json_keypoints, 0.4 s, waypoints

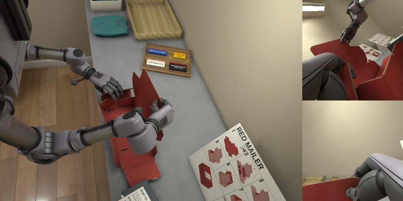R 501 -36 275, 0 87 -49, 99 9 15, 0, tips 15 41 124, 21 54 126, 5 51 126, -11 49 122, -28 49 110. L 333 138 93, 50 -44 -75, -53 53 -66, 66, tips 7 0 124, 23 -79 125, 5 -82 125, -15 -97 121, -36 -84 109. Base. Camera 294 -524 986, 21 56 -80, 98 -18 12
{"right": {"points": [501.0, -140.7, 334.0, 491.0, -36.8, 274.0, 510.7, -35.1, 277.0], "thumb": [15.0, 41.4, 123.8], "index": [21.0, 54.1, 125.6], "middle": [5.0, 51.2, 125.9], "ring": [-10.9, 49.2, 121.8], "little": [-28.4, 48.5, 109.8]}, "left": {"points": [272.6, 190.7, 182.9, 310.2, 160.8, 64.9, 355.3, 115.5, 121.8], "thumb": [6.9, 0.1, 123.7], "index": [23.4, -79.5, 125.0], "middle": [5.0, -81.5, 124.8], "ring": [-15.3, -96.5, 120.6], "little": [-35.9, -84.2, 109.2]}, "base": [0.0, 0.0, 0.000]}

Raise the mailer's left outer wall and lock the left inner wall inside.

{"right": {"points": [497.7, -142.7, 328.6, 488.3, -39.2, 267.8, 508.0, -37.7, 270.7], "thumb": [18.2, 77.1, 103.9], "index": [19.0, 32.7, 114.4], "middle": [5.0, 37.0, 117.8], "ring": [-10.4, 42.1, 118.5], "little": [-28.3, 45.4, 108.8]}, "left": {"points": [259.5, 168.7, 174.4, 308.8, 138.9, 63.2, 352.5, 111.6, 113.1], "thumb": [24.2, -22.4, 125.2], "index": [22.6, -74.8, 125.3], "middle": [5.0, -80.5, 124.8], "ring": [-15.8, -88.1, 122.3], "little": [-37.3, -82.5, 109.2]}, "base": [-0.1, -0.1, 0.000]}
